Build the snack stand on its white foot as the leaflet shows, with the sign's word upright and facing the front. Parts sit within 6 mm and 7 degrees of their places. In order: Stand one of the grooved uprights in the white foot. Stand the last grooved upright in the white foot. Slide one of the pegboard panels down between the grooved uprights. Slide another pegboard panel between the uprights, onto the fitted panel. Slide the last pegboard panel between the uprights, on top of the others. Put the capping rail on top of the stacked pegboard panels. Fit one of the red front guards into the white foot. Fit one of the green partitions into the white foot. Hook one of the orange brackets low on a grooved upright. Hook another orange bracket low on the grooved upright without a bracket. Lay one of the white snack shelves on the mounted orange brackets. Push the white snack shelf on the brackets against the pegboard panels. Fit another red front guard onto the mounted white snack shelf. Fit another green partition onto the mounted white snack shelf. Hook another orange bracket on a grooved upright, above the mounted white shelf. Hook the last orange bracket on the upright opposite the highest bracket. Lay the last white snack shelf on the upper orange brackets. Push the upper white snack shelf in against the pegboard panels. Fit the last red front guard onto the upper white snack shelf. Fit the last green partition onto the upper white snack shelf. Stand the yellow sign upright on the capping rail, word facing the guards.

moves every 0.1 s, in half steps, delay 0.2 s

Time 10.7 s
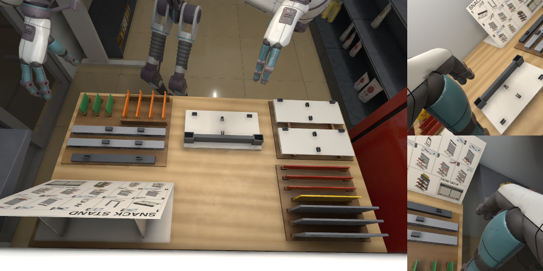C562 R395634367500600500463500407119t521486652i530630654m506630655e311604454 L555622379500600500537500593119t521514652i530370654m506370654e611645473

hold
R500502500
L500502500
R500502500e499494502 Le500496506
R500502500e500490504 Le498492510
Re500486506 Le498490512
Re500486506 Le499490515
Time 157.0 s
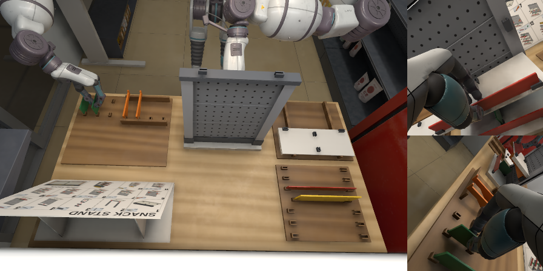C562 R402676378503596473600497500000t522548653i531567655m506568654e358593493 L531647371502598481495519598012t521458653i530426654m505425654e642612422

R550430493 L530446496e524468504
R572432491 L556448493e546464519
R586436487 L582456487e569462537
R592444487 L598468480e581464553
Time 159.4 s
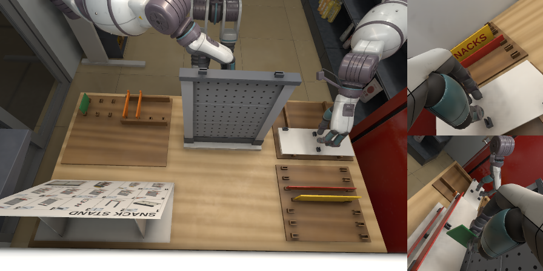C562 R523633359504596472600496501000t522548653i531567655m505568654e402609429 L621676342501600499501501600012t521458653i530426654m505425654e683596463

R524540494
R506534498
R498522500
hold
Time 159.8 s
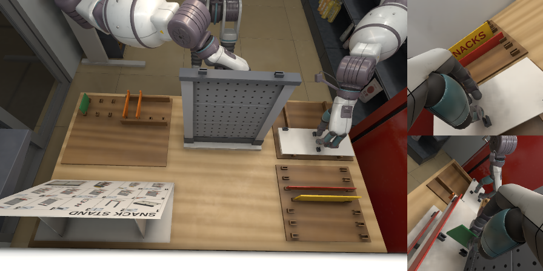C562 R528641358505596471600495501000t522548653i531567655m505568654e407614427 L621676342501600499501501600012t521458653i530426654m505425654e683597463

hold
hold
R500502500500502500500 Lt500504500i500497500m500497500
R502506500498504498500 Lt500507500i500493500m500494500
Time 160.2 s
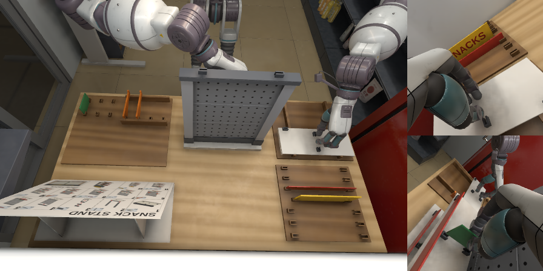C562 R528641358505596471600495501000t522548653i531567655m505568654e407614428 L621676342501600499501501600012t521458653i530426654m505425654e683597463

R502508500498506498500 Lt501510500i500490500m500491500
R500510500 Lt501511500i500489500m500489500
R500510500498502500500 Lt500511500i500489500m500489500
R502512500 Lt500511500i500489500m500489500
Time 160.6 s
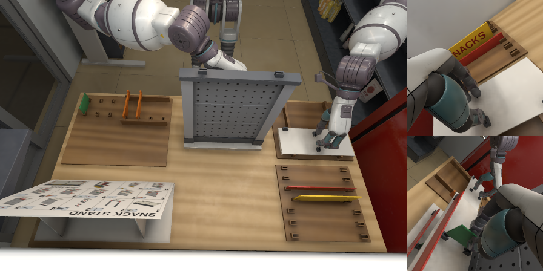C562 R528643358505595470600494498000t522548653i531567655m505568654e407615429 L621676342501600499501501600035t522470653i530414654m505414654e683597463

R502510500 Lt500512500i500489500m500489500
R500510498t503516494 Lt500512500i500489500m500489500
R500510498 Lt500512500i500489500m500489500
R500510498 Lt500511500i500489500m500489500
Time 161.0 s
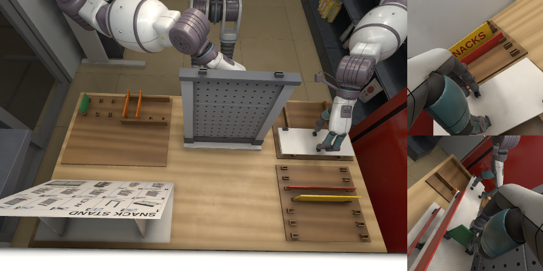C562 R529646357505595469600494497000t522548653i531567655m505568654e407617429 L621676342501600499501501600063t521484653i530400654m505400654e683597463

R500508498 Lt500511500i500489500m500489500
R500506498 Lt500511500i500489500m501489500
Lt500512500i500489500m501489500
Lt500512500i500489500m500489500
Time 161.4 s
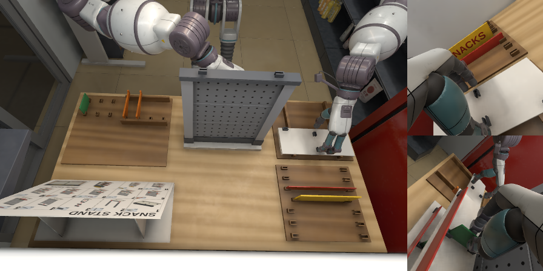C562 R529647357505595469600494497000t522548653i531566655m505568654e407617430 L621676342501600499501501600087t521495653i530388654m505388654e683597463

Lt500509500i500489500m500489500
Lt500509499i500495501m500490500
Rt503516495 Li500497500
Rt501508498i499495498m500497499 Li500498499
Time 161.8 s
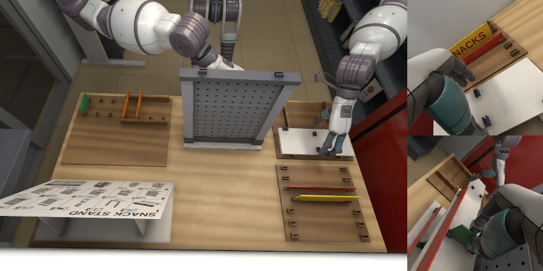C562 R529647357505595469600494497000t522548653i531566655m505568654e407617430 L621676342501600499501501600117t521510653i530374655m506373654e683597463

R500500500t500499500i500501500m500501500
hold
R500498498m500501500
Rt500499500i500501500m500501500
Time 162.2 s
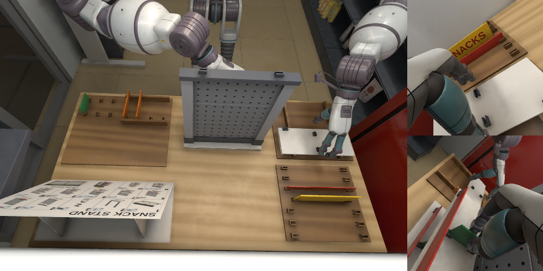C562 R529647357505595469600494497002t522546653i531568655m505569654e407617430 L621676342501600499501501600118t521513652i530377656m506371654e683597463

R500496500m500502500
R500486500t500495500i500506500m500505500
R500470500t500493500i500508500m500507500
R500458500t500495500m500505500
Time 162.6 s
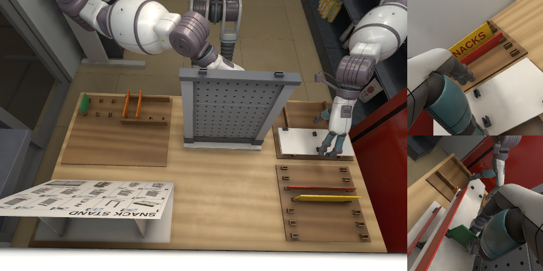C562 R528645357505595469600494497008t522543653i531571655m505573654e407617429 L621676342501600499501501600118t521513652i530377656m506371654e683597463

R498452502i499504500e496472488
R486450504
R466450505
R440464509
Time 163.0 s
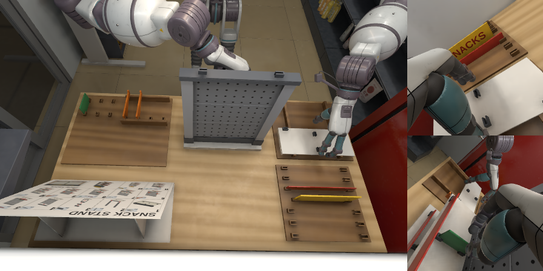C562 R527635357504595469600494497016t522540653i530577655m505576654e406612427 L621676342501600499501501600118t521513652i530377656m506371654e683597463

R416476513
R398492516
R392504516500500502500
R394518518498500502500
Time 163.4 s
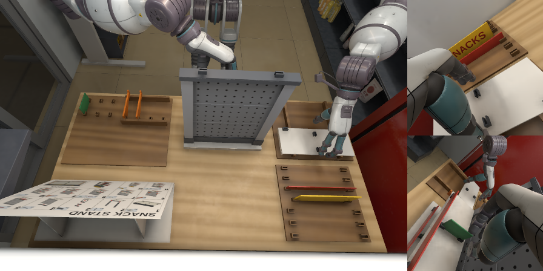C562 R511630360505595469600494497017t522540653i530577655m505576654e393608436 L621676342501600499501501600118t521513652i530377656m506371654e683597463

R398524516e433482575
R400534516500500502500
R400540516
R402550516500500502500
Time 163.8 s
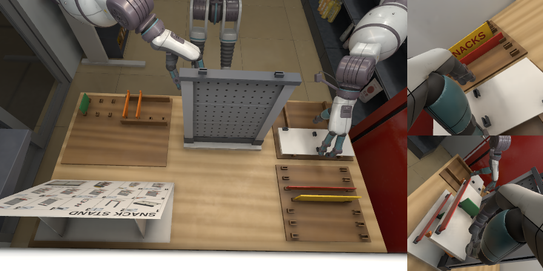C562 R488634364504594467600495497017t522540653i530577655m505576654e379604452 L621676342501600499501501600118t521513652i530377656m506371654e683597463

R404550514498500502500
R408554515
R410558515498498502500
R414564513e469482559
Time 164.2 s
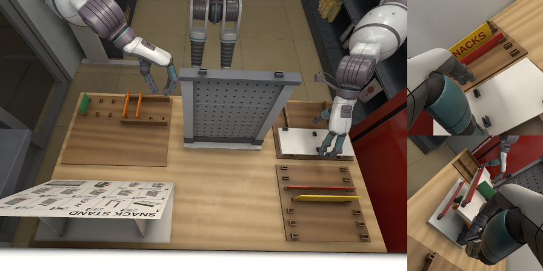C562 R467645367503594466600496498017t522540653i530577655m505576654e369603468 L621676342501600499501501600118t521513652i530377656m506371654e683597463

R418570511498500502500
R430578511
R444582509
R464572507
